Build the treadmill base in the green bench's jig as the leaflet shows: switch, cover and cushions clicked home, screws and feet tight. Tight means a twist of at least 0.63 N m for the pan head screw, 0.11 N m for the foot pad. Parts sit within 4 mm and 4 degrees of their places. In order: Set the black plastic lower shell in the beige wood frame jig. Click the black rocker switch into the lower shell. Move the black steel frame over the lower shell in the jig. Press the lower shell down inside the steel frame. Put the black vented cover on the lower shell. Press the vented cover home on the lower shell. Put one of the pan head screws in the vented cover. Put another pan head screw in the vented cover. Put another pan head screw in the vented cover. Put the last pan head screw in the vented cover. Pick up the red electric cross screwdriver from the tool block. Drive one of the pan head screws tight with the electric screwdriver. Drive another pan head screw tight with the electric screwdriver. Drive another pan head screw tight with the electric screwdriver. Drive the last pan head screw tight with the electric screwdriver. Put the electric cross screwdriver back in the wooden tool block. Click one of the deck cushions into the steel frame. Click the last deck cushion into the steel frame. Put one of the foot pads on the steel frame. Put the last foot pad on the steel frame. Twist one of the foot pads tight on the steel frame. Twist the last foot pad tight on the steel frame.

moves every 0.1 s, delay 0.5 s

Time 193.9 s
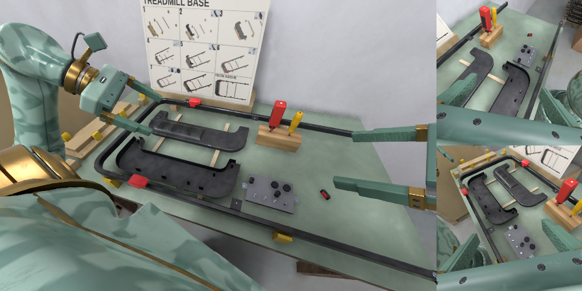C550 R555556288444564554564492576110e617572218 L461561324575566506503506400110e391585293 E532550

L524506491485491510500e515488526
L522507491485489512500e515485525
L520509491486488514500
L517510492488486515500
L513511493489483516500e512479521
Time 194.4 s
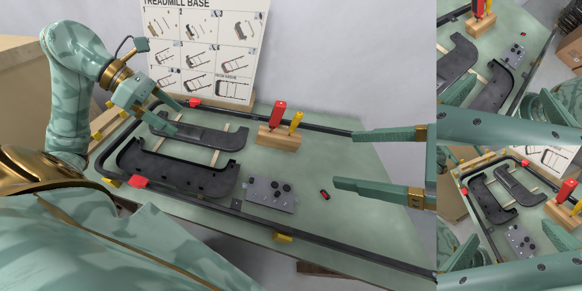C550 R555556288444564554564492576110e617572218 L474564322570571492512478403110e398583306 E532550

L510512494490481517500e509476519
L506513496492479517500e508474517
L502514498494477518500e507474515
L498515500496475518500e506474513
L495514503498474517500e504473510
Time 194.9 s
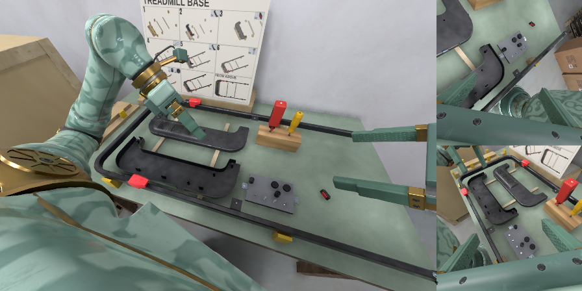C550 R555556288444564554564492576110e617572218 L485569318554583485538461416110e406575319 E532550

L491514505499472516500e502473508
L487514507501471516500e500474506
L484514508502470515500e499475504
L482512509504469514500e498474502
L480511510505468513500e497476501
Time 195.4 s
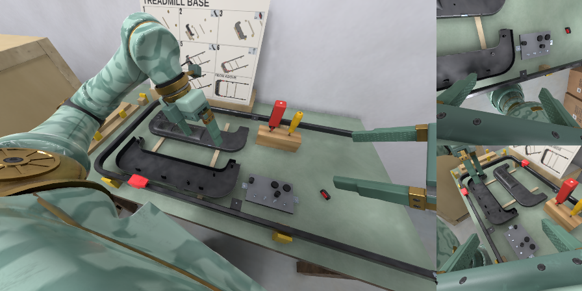C550 R555555288444563554564492576110e617572218 L488576316530595490578470445110e410561328 E532550

L478509511506469512500e496479500
L476509511507470510500e494479497
L476508511508470509500e495482497
L475506509508471508500e495484496
L475506508508472508500e494485496
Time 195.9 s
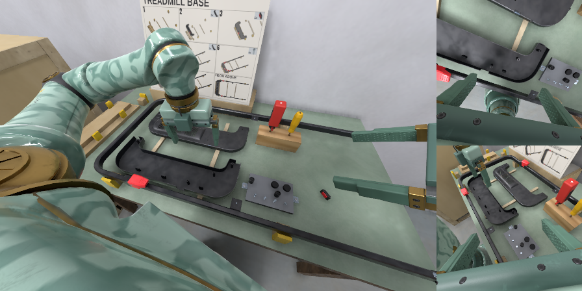C550 R555556288444563554564492576110e617572218 L481583320504600501600496493110e410548330 E532550

L476505508508474507500e494485495
L477504507508475506500e493486495
L478504506508477505500e493489495
L479503505508479505500e495491496
L481503504508481504500e495493496
